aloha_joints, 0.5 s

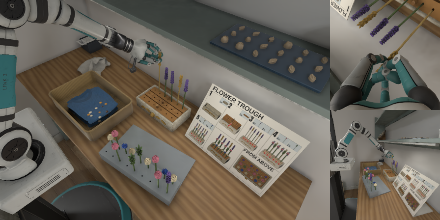R joints -20 26 107 94 -43 -149, 722 63 294, 71 -46 -53, 56 83 2, 17, tips 0 -6 144, -11 3 116, 12 19 146, -13 18 146, 21 7 90. Torso joints 702. Base. Camera 181 -519 847, 46 46 -76, 72 -70 2
[-0.353, 0.447, 1.859, 1.643, -0.751, -2.599, 0.11, 0.000, -0.006, 0.144, -0.011, 0.003, 0.116, 0.012, 0.019, 0.146, -0.013, 0.018, 0.146, 0.021, 0.007, 0.090, 0.702, 0.000, 0.000, 0.000]

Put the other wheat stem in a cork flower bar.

[-0.348, 0.470, 1.848, 1.626, -0.747, -2.581, 0.02, 0.000, 0.000, 0.140, -0.013, 0.004, 0.112, 0.010, 0.014, 0.143, -0.011, 0.014, 0.144, 0.020, 0.007, 0.094, 0.702, 0.000, 0.000, 0.000]
